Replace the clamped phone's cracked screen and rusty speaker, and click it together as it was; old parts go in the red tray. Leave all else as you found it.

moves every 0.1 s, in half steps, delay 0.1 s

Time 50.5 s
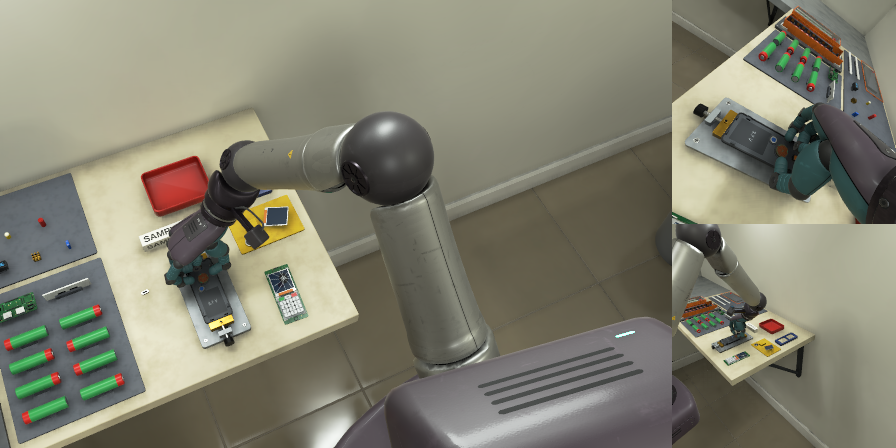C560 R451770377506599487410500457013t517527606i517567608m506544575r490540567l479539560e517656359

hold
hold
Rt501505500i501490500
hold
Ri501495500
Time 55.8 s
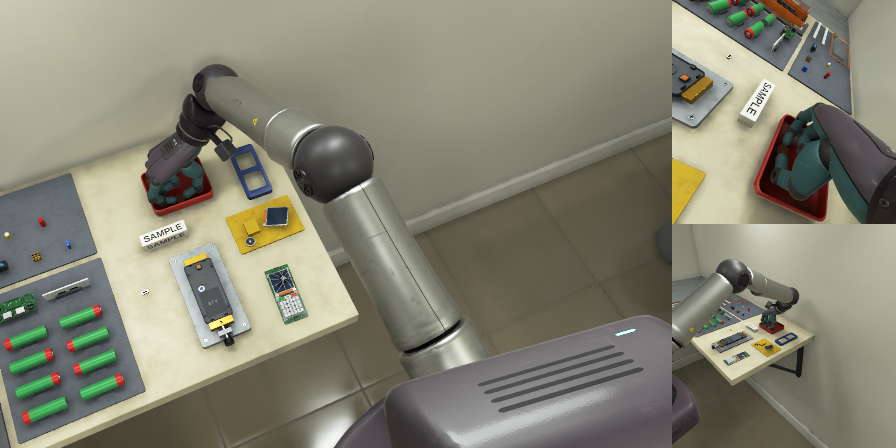C560 R436774418506599487410500457006t518531607i518560608m507545563r490542556l478542551e503684376

Rt500498500i499505500m500500502r500500501l500499501
Rt500501500i500502500m500499506r500499504
R502490498l501497503
R502482498m500499505
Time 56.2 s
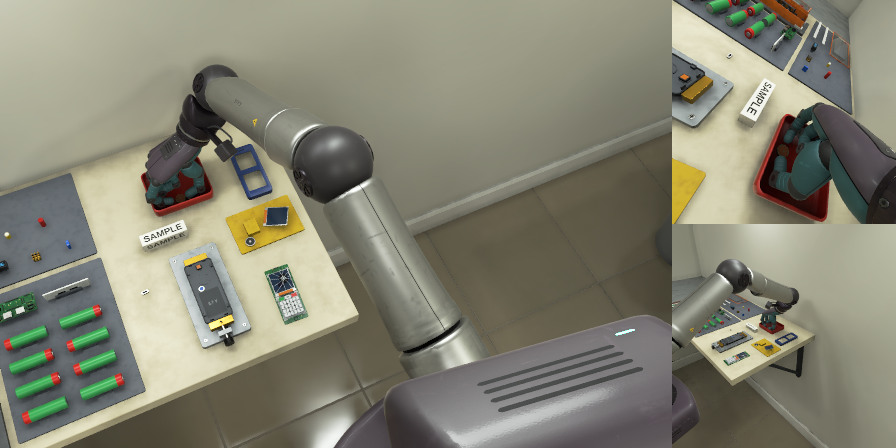C560 R436774418506599487410500457010t518529607i518564609m507544566r490541558l478541552e503684376

R502466498i500500499m500500505r500500502l501499505
R506456498t499498499i499502499m500500505r500500502
R520444491l500500503
R539442480t499498500r500500502l501499502
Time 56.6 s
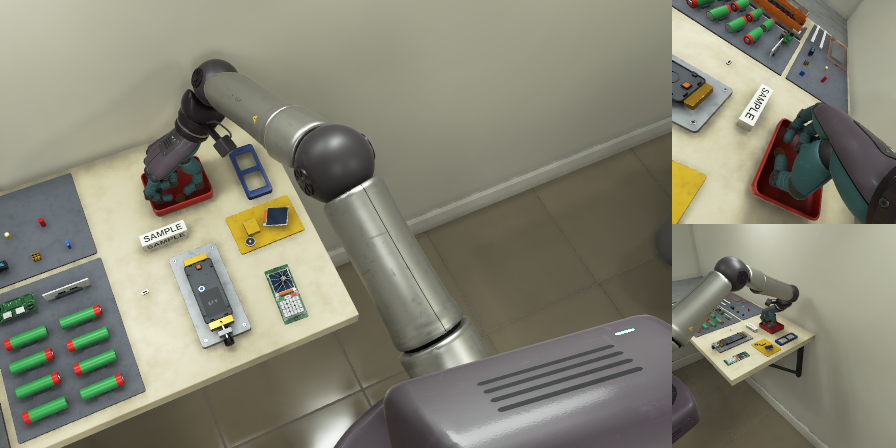C560 R436769417506599487410500457010t518529606i517565608m507543572r490541561l478539556e504680374

R568450462m500500501r500500502l500500502e547422472
R591466447r500500502e558414467
R605484439r500500502l500500502e564416465
R611496438r500500502
